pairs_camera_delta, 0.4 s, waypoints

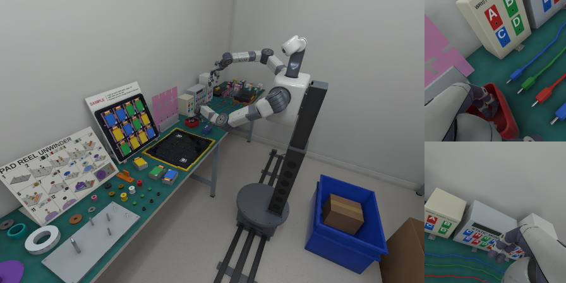R 20 -519 1732, -6 83 56, -71 -43 56, 32, tips 15 24 124, 23 70 125, 6 70 126, -10 40 66, -21 39 60. L -143 -156 1717, 3 76 64, 75 41 -52, 65, tips 60 -5 116, 22 -91 126, 4 -80 125, -9 -40 63, -19 -39 57. Base. Camera 854, 6 -83 -55

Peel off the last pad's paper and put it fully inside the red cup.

R: position x=+0 y=-1 z=-1 grip=-1 thumb thumb_x=+0 thumb_y=+0 thumb_z=+0 index index_x=+0 index_y=+0 index_z=+0 middle middle_x=+0 middle_y=-1 middle_z=-1 ring ring_x=+0 ring_y=+0 ring_z=+0 little little_x=+0 little_y=+0 little_z=-1 | L: position x=+0 y=+5 z=+3 grip=+1 thumb thumb_x=+1 thumb_y=-1 thumb_z=+1 index index_x=+0 index_y=+0 index_z=+0 middle middle_x=+1 middle_y=-4 middle_z=-1 ring ring_x=+0 ring_y=+0 ring_z=+0 little little_x=+1 little_y=+0 little_z=+0 | base forward=+0 left=+0 turn_left=+0.0
